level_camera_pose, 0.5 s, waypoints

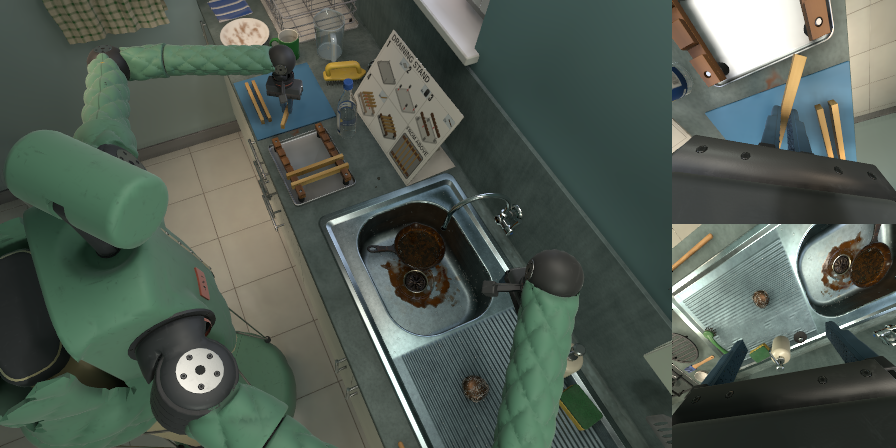R 367 920 301, 0 100 0, -16 0 99, 110. L -162 1175 1109, 0 100 1, -98 0 18, 11. Base. Camera 2140, 0 87 49, 100 0 0
R592730325500600500484500599110 L459794527500600501402500518011 B500500500

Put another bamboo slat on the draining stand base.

L469794497500600500431500573000
